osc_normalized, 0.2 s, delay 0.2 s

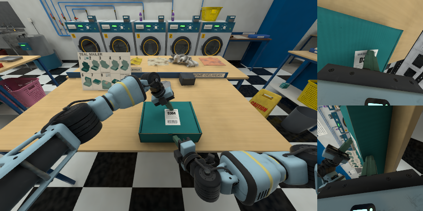R 453 -80 69, 88 28 -37, -36 -11 -93, 0. L 626 -72 100, 1 -52 -85, -1 -85 52, 0. Base. Head 0 42. Camera 190 0 514, 74 0 -67, 0 -100 0

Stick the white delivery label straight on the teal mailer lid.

[0.000, 0.000, 0.000, 0.000, 0.000, 0.000, 1.00, -0.057, -0.004, -0.002, 0.000, 0.000, 0.000, 1.00, 0.000, 0.000, 0.000, 0.000, 0.000]
